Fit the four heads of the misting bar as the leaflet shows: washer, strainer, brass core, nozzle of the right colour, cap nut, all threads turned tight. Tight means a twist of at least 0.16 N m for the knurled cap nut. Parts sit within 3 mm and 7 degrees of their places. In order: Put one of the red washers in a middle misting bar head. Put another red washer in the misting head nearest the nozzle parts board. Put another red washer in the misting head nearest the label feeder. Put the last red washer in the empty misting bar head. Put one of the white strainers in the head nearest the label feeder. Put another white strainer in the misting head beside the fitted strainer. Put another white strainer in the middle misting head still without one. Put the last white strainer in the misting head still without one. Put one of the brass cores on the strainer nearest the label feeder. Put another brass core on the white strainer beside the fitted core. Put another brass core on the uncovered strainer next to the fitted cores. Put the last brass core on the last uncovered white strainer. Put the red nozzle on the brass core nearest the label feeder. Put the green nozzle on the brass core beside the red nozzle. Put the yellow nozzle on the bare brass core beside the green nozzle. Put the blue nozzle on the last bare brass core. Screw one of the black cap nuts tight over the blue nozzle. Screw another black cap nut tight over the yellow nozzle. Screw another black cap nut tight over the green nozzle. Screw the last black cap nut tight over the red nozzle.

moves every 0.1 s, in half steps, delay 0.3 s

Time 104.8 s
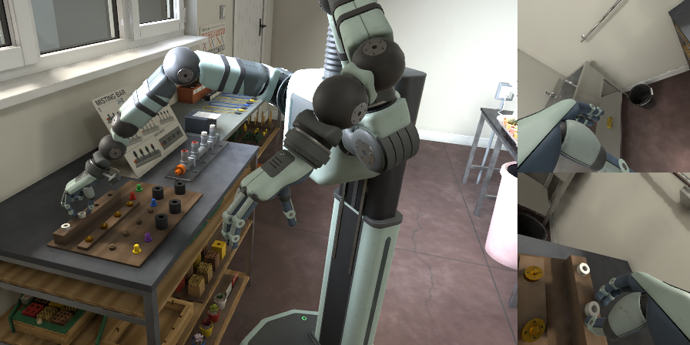C525 R386651493498600499406498467024t513522604i520558605m506559605r492534555e457552507 L505579372500600499591500541080t513510603i518411604m503411605r489410602e537502439

R502500502500498500500t500502500i500498500m500498500
R502498502500496500500t500505500i500495500m500495500
R502498502500496500500t500505500i500495500m500495500
Rt500506500i500495500m500495500
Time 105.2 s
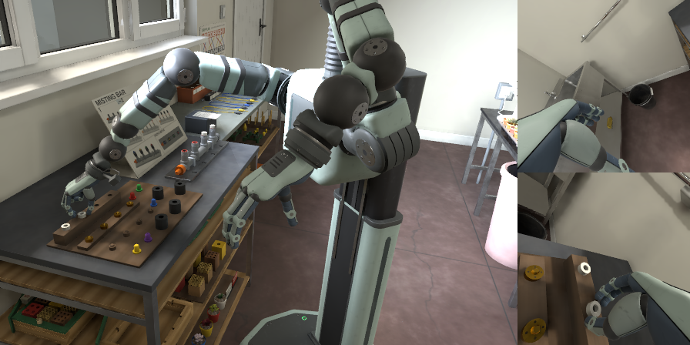C525 R386651493498600499406498466024t512521605i520558605m506558605r492534555e457552507 L505579372500600499591500541080t513510603i518411604m503411605r489410602e537502439

Rt500506500i500494500m500495500
Rt500501500i500499500m500495500
Rt500505498i499498499m500498499
Rt501510497i499496498m499497498r500500499
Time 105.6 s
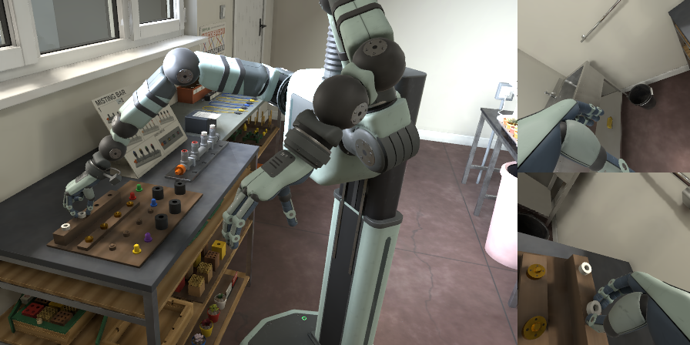C525 R386651493498600499407498464016t513524605i520554606m506553606r492534555e457552507 L505579372500600499591500541080t513510603i518411604m503411605r489410602e537502439

R502498500t501513496i499494498r500500497
Rt501510497i499495498
Ri499495499
Rr500500498
Rr500500498
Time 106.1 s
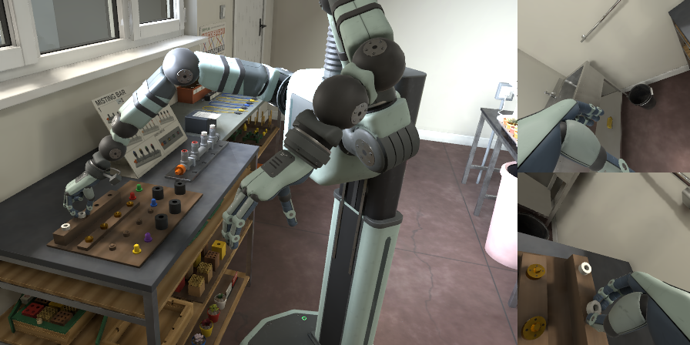C525 R386651493498600499407498464014t513525605i520553605m505551605r492534554e457552507 L505579372500600499591500541080t513510603i518411604m503411605r489410602e537502439

hold
Ri499494498r500500498
R502498502
R504498504
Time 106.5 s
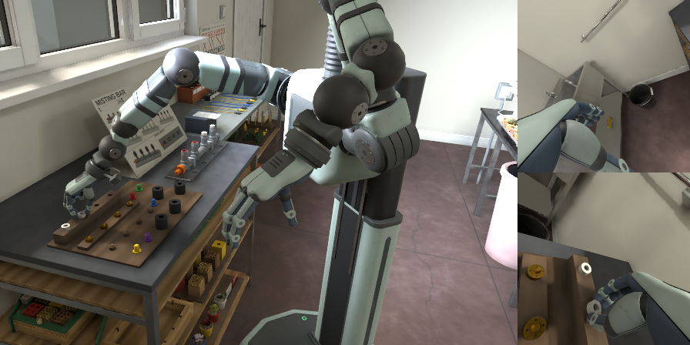C525 R386651493498600499407498464014t513526604i520554606m505551605r492534551e457552507 L505579372500600499591500541080t513510603i518411604m503411605r489410602e537502439

Rr500501498
R502496502
R502484500
R502468502e508482495
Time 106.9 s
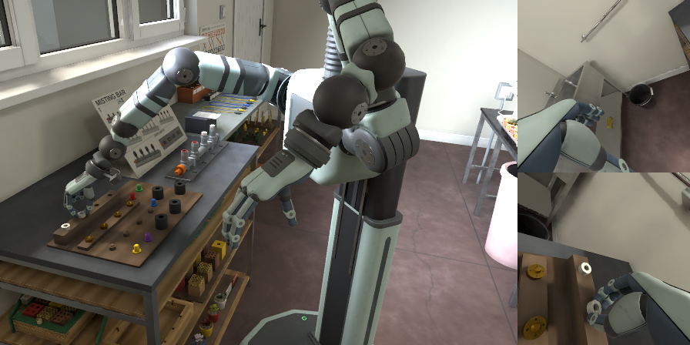C525 R386651493498600499407498464014t513526604i520553606m505551605r492534549e457552507 L505579372500600499591500541080t513510603i518411604m503411605r489410602e537502439

R504444504t500508498r499501499e514464495
R509424511500502500500
R523430540500508500500
R540448569500514500500
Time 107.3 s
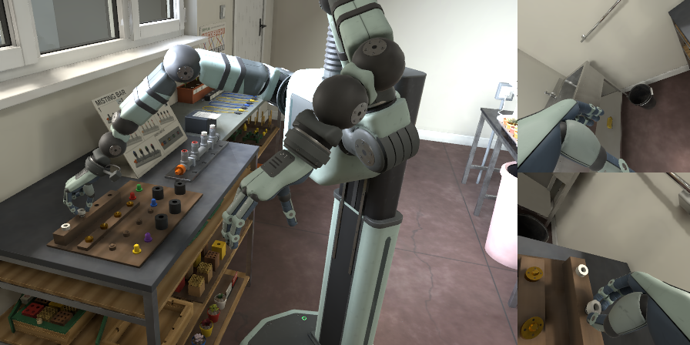C525 R386647494498600499407498464014t513526604i520553606m505551605r492535548e458549507 L505579372500600499591500541080t513510603i518411604m503411605r489410602e537502439

R547464589500518500500
R549474592498518500500
R550478594500518500500t501508498i499494498
R550480594500518500500
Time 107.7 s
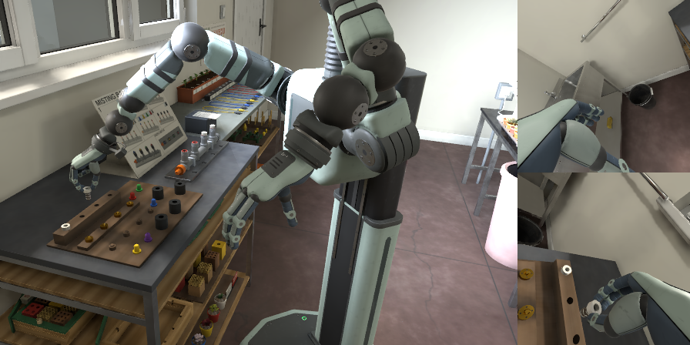C525 R391633502497600500405497470014t512526604i520553606m505551605r491536547e463536509 L505579372500600499591500541080t513510603i518411604m503411605r489410602e537502439

R551480592500518500500
R552478594500518498500
R551480592500518498500e511476539
R552484594500518500500e509480539
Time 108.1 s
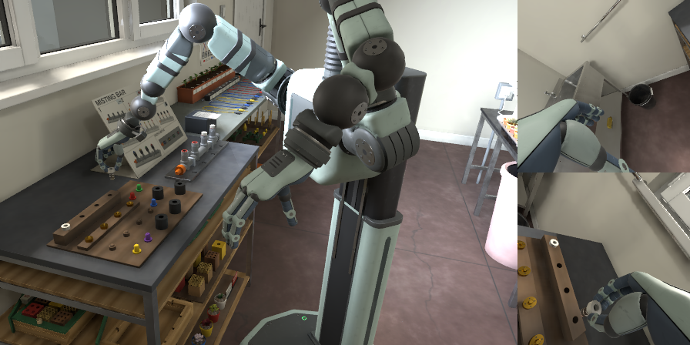C525 R402628523497600499401497483014t512526604i520553605m505551605r491536547e467526516 L505579372500600499591500541080t513510603i518411604m503411605r489410602e537502438

R552486594500518500500
R552486594500518500500
R552490594502518500500
R552492596502518500500
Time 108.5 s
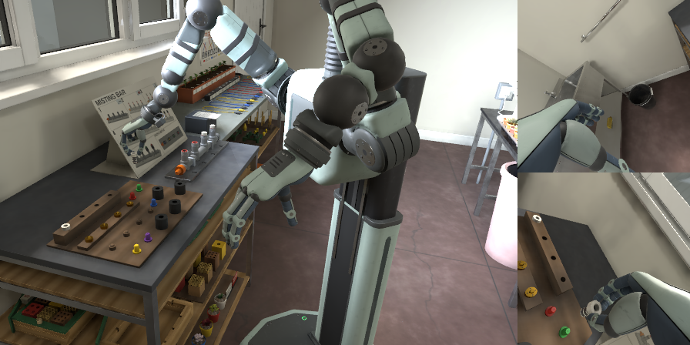C525 R413624544497600500400497497014t512526604i520553605m505551605r491536547e469520526 L505579372500600499591500541080t513510603i518411604m503411605r489410602e537502438

R552494594500518500500
R552496594500518498500
R552498594500518498500
R554498594500518500500
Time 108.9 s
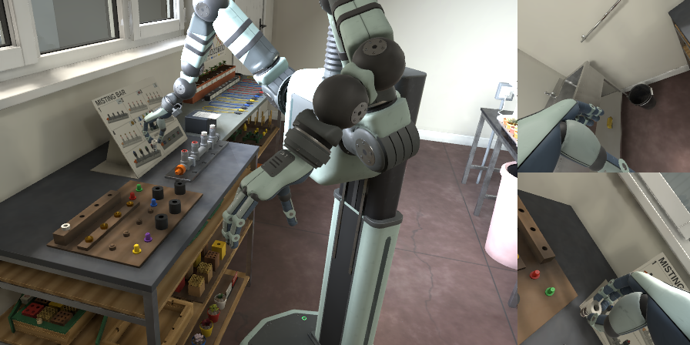C525 R424622565497600501401497511014t512526604i520553605m505551605r491536547e472516539 L505579372500600499591500541080t513510603i518411604m503411605r489410602e537502438

R552498594502518500500
R551498590502518500500
R547498583500516500500
R542502573500514500500e501518536
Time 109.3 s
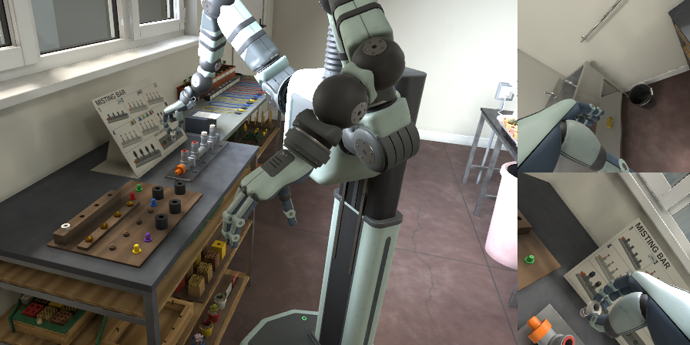C525 R435622586498600500403498525014t512526604i520553605m505551605r491536547e476515554 L505579372500600499591500541080t513510603i518411604m503411605r489410602e537502438

R532512554502512500500e484528523
R521522536502508500500e482530524
R512524519
R506520506t502508498
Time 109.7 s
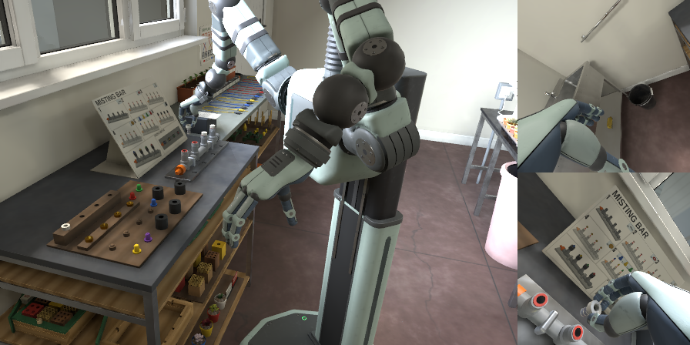C525 R445622605498600500407498537014t512526604i520553605m505551605r491536547e478518565 L505579372500600499591500541080t513510603i518411604m503411605r489410602e537502438

R504510500
hold
hold
hold
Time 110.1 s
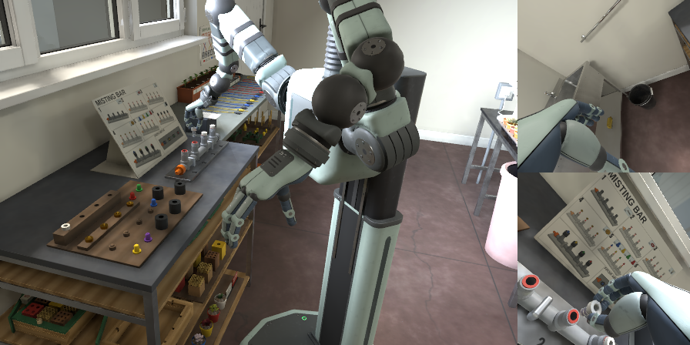C525 R448628610498600501408498540014t512526604i520553605m505551605r491536547e476523569 L505579372500600499591500541080t513510603i518411604m503411605r489410602e537502438

R504508498
R504518496t502509498i499493498m501497498
R504524498
R502522500t501510498
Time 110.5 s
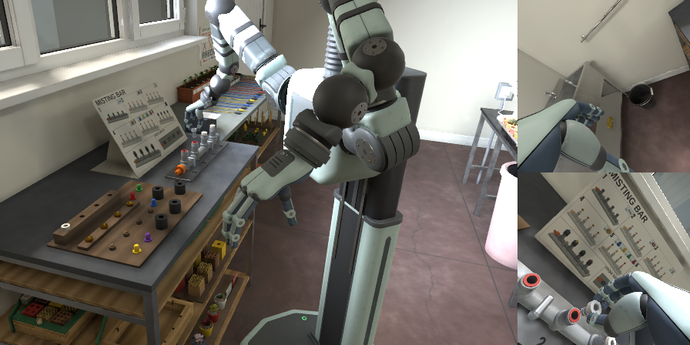C525 R448628610498600501408498540014t512526604i520553605m505551605r491536547e476523569 L505579372500600499591500541080t513510603i518411604m503411605r489410602e537502438

R504518500t501509498m500498500
R504512498
R502506498
hold
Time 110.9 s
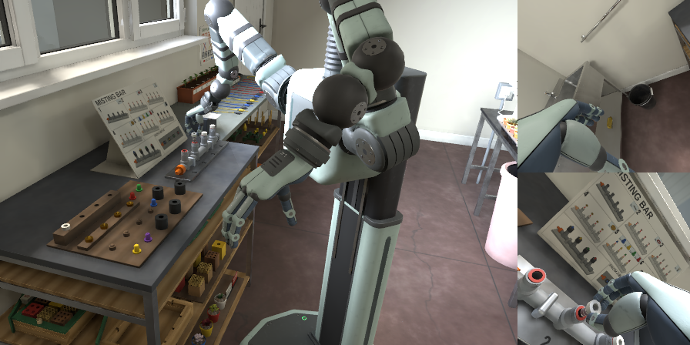C525 R448633610498600501408498540014t513526605i520553605m506551604r491536547e475526572 L505579372500600499591500541080t513510603i518411604m503411605r489410602e537502438

hold
R504508500
R504518500
R502520500
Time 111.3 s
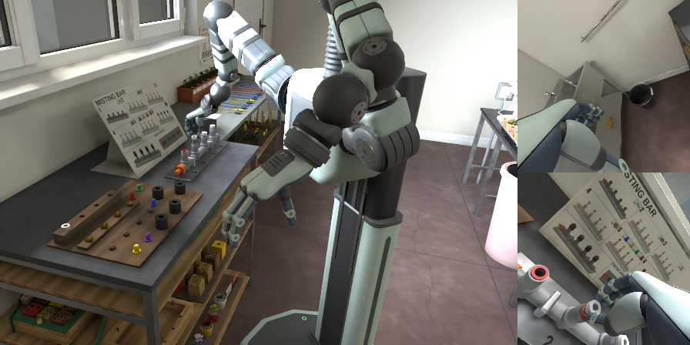C525 R448635609498600501408498540014t513526605i520553605m505551605r491536547e474528573 L505579372500600499591500541080t513510603i518411604m503411605r489410602e537502438

R502516498
hold
hold
R502502498t501510497m500497499
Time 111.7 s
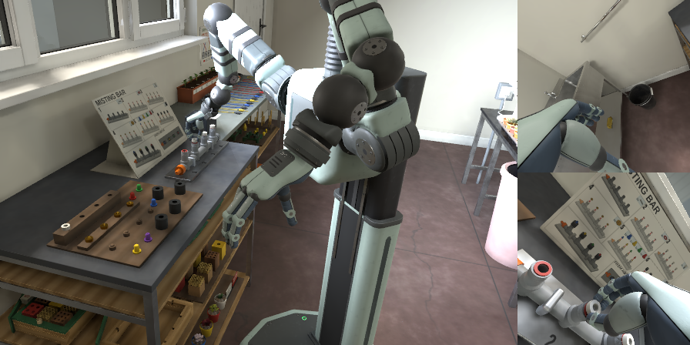C525 R448638610498600501408498540014t513526605i520553605m505551605r491536547e474530575 L505579372500600499591500541080t513510603i518411604m503411605r489410602e537502438

R502502500t501512497i498492498
Rt501509498i499494499
Rt500503500i500498500m500499500
R502502498500498500500t500499500i501500500m500501500
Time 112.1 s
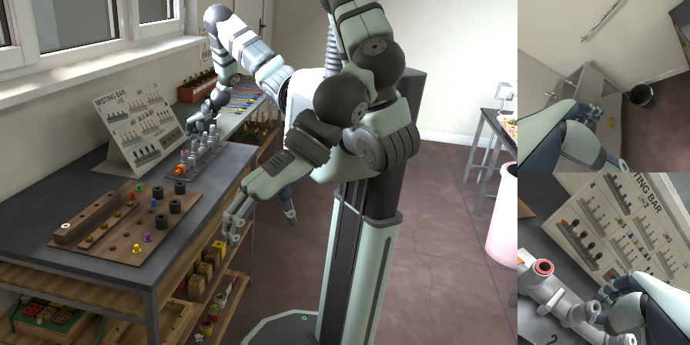C525 R448639610498600501408497540013t513526605i520553605m505551605r491536547e474531576 L505579372500600499591500541080t513510603i518411604m503411605r489410602e537502438

Ri500501500
R504500498498498500500t501499500m500502500
Ri500502500m500502500
R502498500t501497500i500504500m500504500
Rt500494499i500507499m500507500r500499502
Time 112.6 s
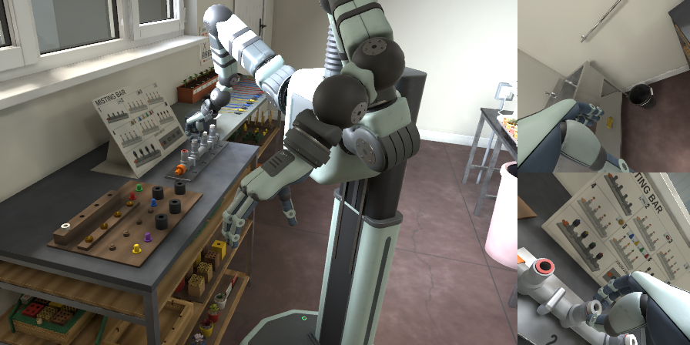C525 R448639610498600501408498539016t512524605i521553606m505551605r491536547e474531576 L505579372500600499591500541080t513510603i518411604m503411605r489410602e537502438

Rt500492499i500508499m500509500r500499504
Rr500500505
Rt500497500i500503500r501499505
R504496500r501499504
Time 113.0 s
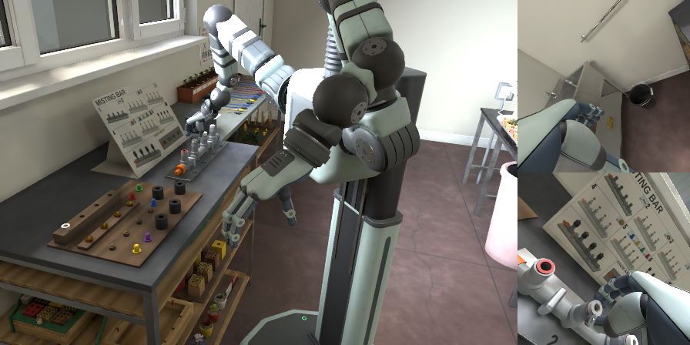C525 R448639609498600501408498539022t513521605i520557606m505556605r491535547e474531576 L505579372500600499591500541080t513510603i518411604m503411605r489410602e537502438

R502484498r500499503
R500470494r500500502
R490458475500496500500
R478454454500492502500
